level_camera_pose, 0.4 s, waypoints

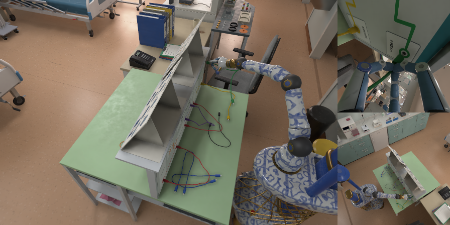R 309 914 1274, -60 47 65, -18 -87 46, 0, tips 0 -8 135, 4 3 132, -7 7 134. Base. Camera 1185, 0 75 66, 100 0 0
R577729569440547565482413546000t500500500i500500500m500500500 B500500500

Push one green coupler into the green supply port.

R575728569440546565482413546000t500506496i496497497m506493495
